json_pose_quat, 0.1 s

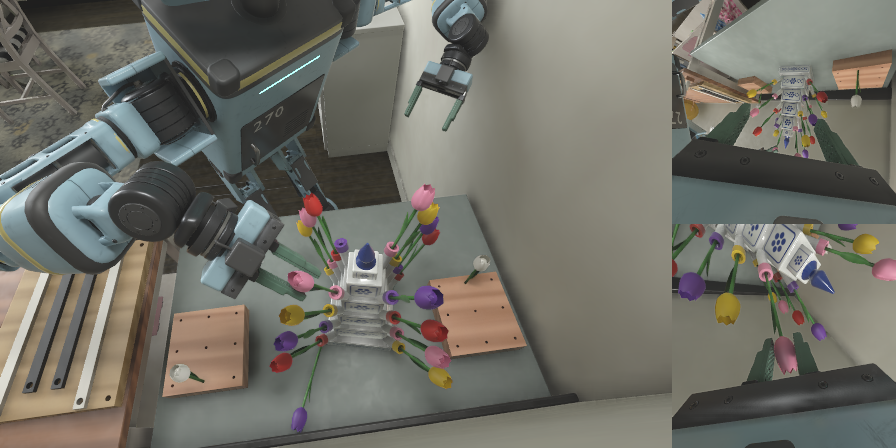R 506 -295 432, 70 35 -62, -7 90 43, 27. L 372 228 306, 14 -81 -57, 99 17 1, 90. Base. Camera 666 -377 853, -39 36 -85, 72 69 -3
{"right": {"position": [0.506, -0.295, 0.432], "rotation": [0.375, 0.051, 0.900, 0.218], "gripper": 0.027}, "left": {"position": [0.372, 0.228, 0.306], "rotation": [0.356, 0.575, 0.676, -0.294], "gripper": 0.090}, "base": [0.000, 0.000, 0.000]}

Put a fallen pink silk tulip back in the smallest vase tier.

{"right": {"position": [0.507, -0.290, 0.417], "gripper": 0.025}}
